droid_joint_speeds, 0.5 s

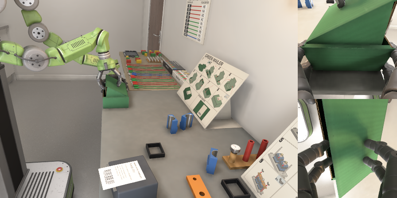R joints -27 -14 71 54 39 -126 69, 504 -9 945, 20 0 -98, 98 1 20, 60, tips 19 -38 146, 18 38 146, -18 38 146, -18 -37 146. L joints 17 11 31 32 112 -124 24, 526 91 883, 2 -95 -31, -100 -2 0, 126, tips 18 73 145, 18 -70 145, -18 -70 146, -18 72 146. Torso joints 753. Base. Camera 501 -1075 1353, 18 89 -41, 98 -17 7

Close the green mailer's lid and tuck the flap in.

[0.00, -0.01, 0.01, -0.04, 0.15, -0.14, 0.10, 0.60, 0.000, 0.006, 0.000, 0.000, -0.011, -0.001, 0.000, -0.011, -0.001, 0.000, 0.012, 0.000, 0.00, -0.01, 0.02, 0.01, 0.01, -0.01, 0.02, 0.10, 0.000, 0.000, 0.000, 0.000, 0.000, 0.000, 0.000, 0.000, 0.000, 0.000, 0.000, 0.000, -0.003, 0.000, 0.000, 0.000]
